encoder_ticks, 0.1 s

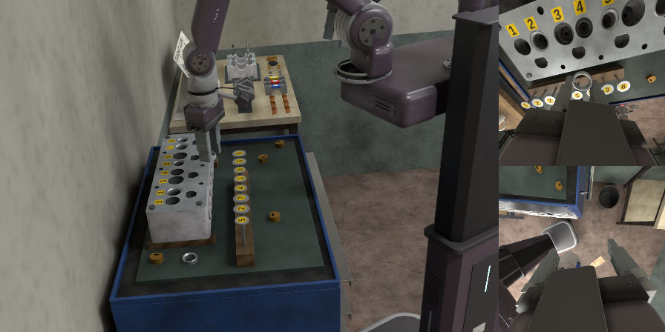R joints -24 9 29 102 23 34 -73, 394 12 282, 5 26 -96, 98 -20 0, 94. L joints 72 39 4 116 0 20 -34, 175 535 171, 0 1 -100, 61 -79 0, 35. Torso joints 956. Base. Camera -854 950 736, 78 -39 -48, -48 -87 -8
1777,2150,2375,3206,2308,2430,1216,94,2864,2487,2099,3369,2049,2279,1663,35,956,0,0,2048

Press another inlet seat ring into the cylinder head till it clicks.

1778,2149,2375,3206,2307,2431,1216,94,2867,2569,2070,3240,2048,2349,1661,0,956,0,0,2048
